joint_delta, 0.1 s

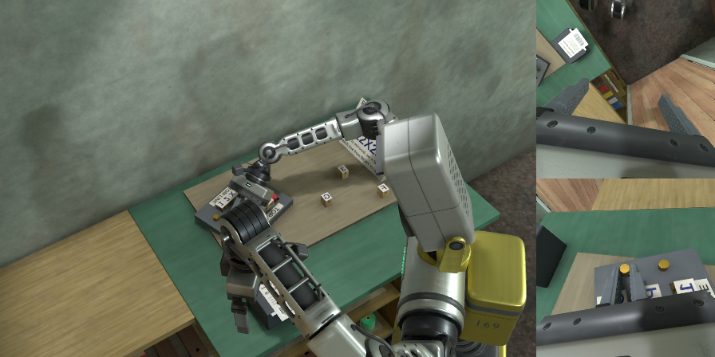R joints 76 57 -92 80 -47 42 -67, 555 -222 64, 34 70 -63, 90 -44 0, 14. L joints -22 144 55 82 139 -110 37, 370 233 449, 0 0 -100, 0 100 0, 110. Torso joints 382. Base. Camera 160 836 1453, 18 -65 -74, -97 -23 -4

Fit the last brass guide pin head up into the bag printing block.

R491495498492498497494487 L499501500498500500499500 B500500500
